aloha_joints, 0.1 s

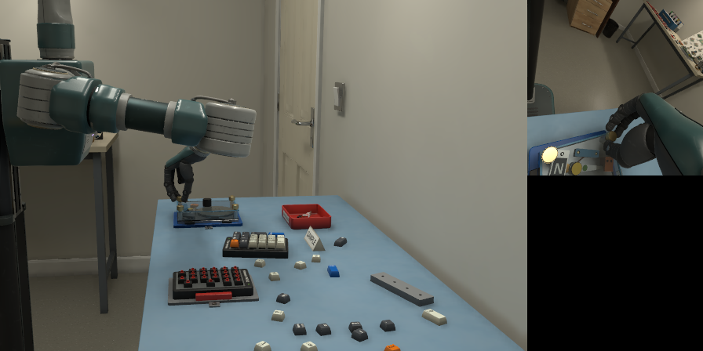R joints 81 13 -94 106 -72 62 127, 306 153 903, 1 0 -100, -75 66 -1, 11, tips 15 32 124, 24 60 125, 6 58 125, -11 43 56, -22 42 51. Torso joints 674. Base. Camera 296 -1285 1246, 15 97 -20, 99 -15 1
[1.417, 0.229, -1.639, 1.855, -1.250, 1.086, 2.214, 0.12, 0.015, 0.032, 0.124, 0.024, 0.060, 0.125, 0.006, 0.058, 0.125, -0.011, 0.043, 0.056, -0.022, 0.042, 0.051, 0.674, 0.000, 0.000, 0.000]

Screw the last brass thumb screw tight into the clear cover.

[1.408, 0.154, -1.622, 1.752, -1.161, 1.248, 1.961, 0.18, 0.016, 0.029, 0.124, 0.024, 0.064, 0.125, 0.006, 0.062, 0.125, -0.011, 0.043, 0.056, -0.021, 0.041, 0.052, 0.674, 0.000, 0.000, 0.000]
